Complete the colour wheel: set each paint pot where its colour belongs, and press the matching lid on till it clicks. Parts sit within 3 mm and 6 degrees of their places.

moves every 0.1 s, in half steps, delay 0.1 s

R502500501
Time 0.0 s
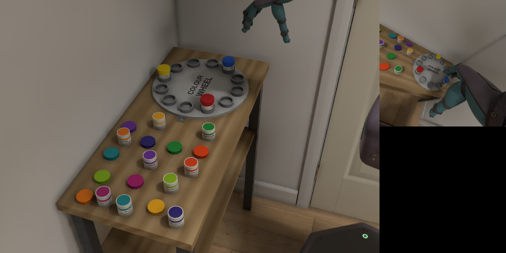C542 R544646503500600500417500556096t515488623i521606624m504606625r487607622l472604602e627543448

B502505500
B506517500
B512531500
B516543500
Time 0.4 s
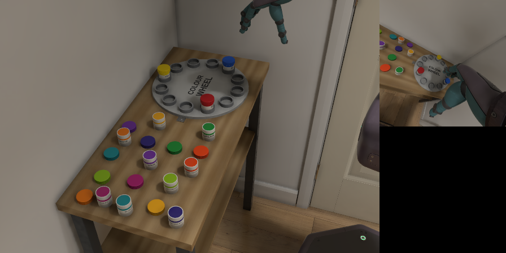C542 R542646502500600500417500556096t515488623i521606624m504606625r487607622l472604602e624543446

B518548500
B517546500
B514536500
B508522500
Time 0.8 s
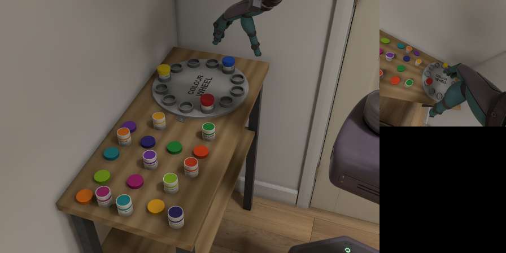C542 R522646487500600500417500556096t515488623i521606624m504606625r487607622l472604602e607543434

hold
hold
hold
R501498498
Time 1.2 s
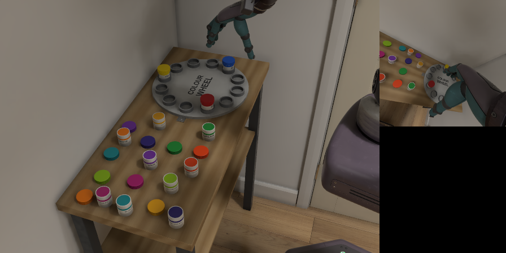C542 R519646485500600500417500556096t515488623i521606624m504606625r487607622l472604602e603543431

hold
hold
hold
hold
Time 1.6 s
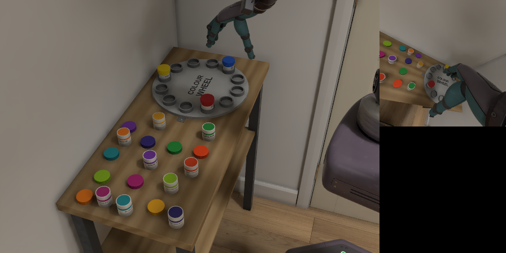C542 R519646485500600500417500556096t515488623i521606624m504606625r487607622l472604602e603543430

hold
Rr500497501
Ri501500500m501500500r500476499l501488505
Ri502500500m502500500r501442481l505457504
Ri502500500r502440455l507437480
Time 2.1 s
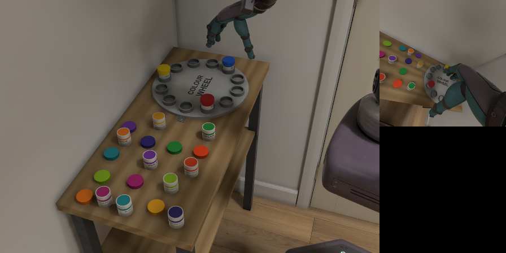C542 R519646485500600500417500556096t515488623i522605624m504606625r487590622l473597606e603543430

Rr502462451l505450456
Rr501489468l503478458
hold
Rr501500497l500502493
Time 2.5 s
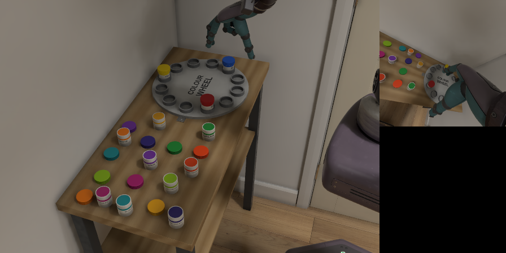C542 R519646485500600500417500556096t515488623i523606624m506606625r489539572l479538565e603543430

R501502498t500508501i501489501m500492500r501501495l500501496
R497514497t500512501i501485501m500488500
R491530494t500513501i500487500m500488500
R486550492t500512500i500489500m500488500
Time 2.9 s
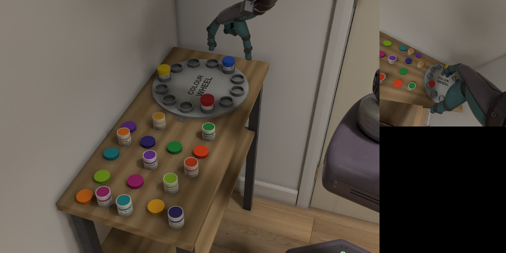C542 R519647485500600500417500556082t515497624i524593625m506597625r490540567l478539560e602543431

R482562489t500513500i500489500m500488500
R481564487t500511500i500494500m500488500
R481562485t500505500i500496500m501495500
R483558487
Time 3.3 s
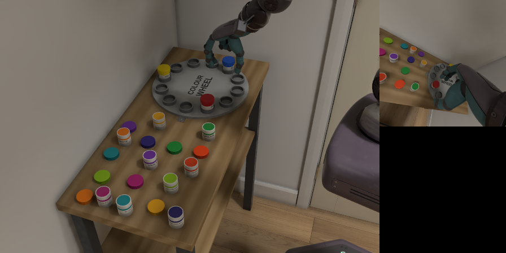C542 R516658483500600500417500556056t515511624i524582625m506583625r490540566l478539560e596544439

R485556488t501514499i499491500m500494499r500500498l500500498
R484556490t500502500i500499500m500498500r499500500l500500499
R483560487t501516498i499492499m500490498r500500498l501500498
R481566487t499494500i500504500m500502500r500500501l501500501
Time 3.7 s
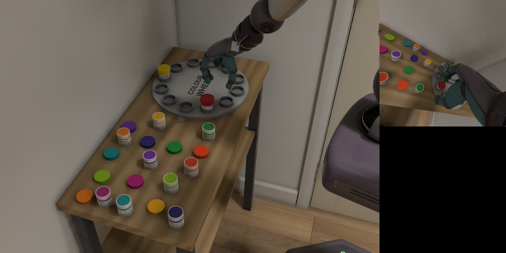C542 R512669481500600500417500556045t516518624i523577625m506579625r490540565l478539559e583546440

R480572489
R480574489m500505501l500500501
R482574489
R484574490
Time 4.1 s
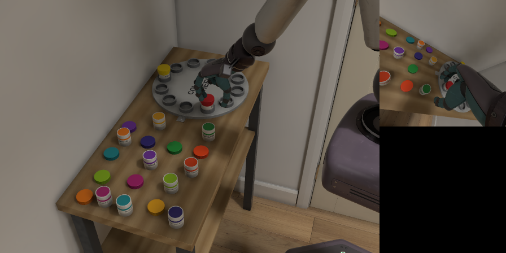C542 R508682478500600500417500556051t515514624i523580625m506580625r490540566l479539560e564552437

R486568492
R489560493
R495546495
R499532498
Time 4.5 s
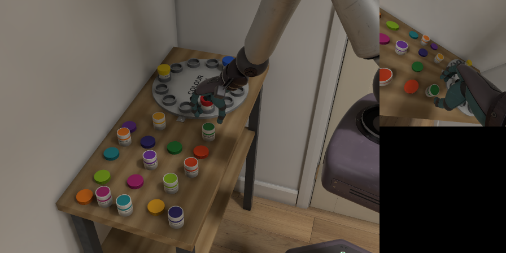C542 R505695477500600500417500556052t515513624i523580625m506580625r490540566l479539560e549560437

R500518500
hold
hold
hold
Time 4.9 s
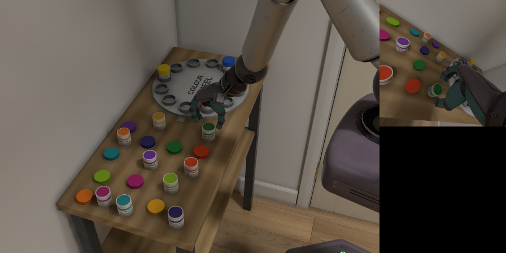C542 R505698477500600500417500556052t515513624i523580625m506580625r490540566l479539560e545564437

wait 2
R504498499
R506496500
hold
R504498501
hold
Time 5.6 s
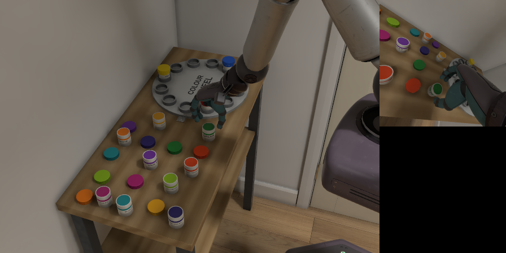C542 R505698477500600500417500556052t515513624i523580625m506580625r490540566l479539560e545564437

hold
R502518501e478518498
R501536502t500507500i500494500m500494500
R501542502t500513500i500488500m500488500
R501534502i500488500m500488500
